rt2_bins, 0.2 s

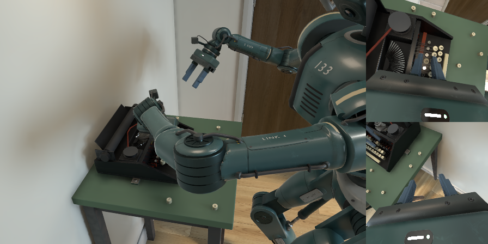R 492 -318 902, 49 48 -73, 71 -71 1, 60. L 519 -25 860, 0 -60 -80, -100 -1 0, 22. Base. Camera 282 700 1444, 19 -79 -58, -98 -22 -3

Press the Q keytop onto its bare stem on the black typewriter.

0 128 128 128 128 128 128 117 127 129 143 129 127 126 204 128 128 128
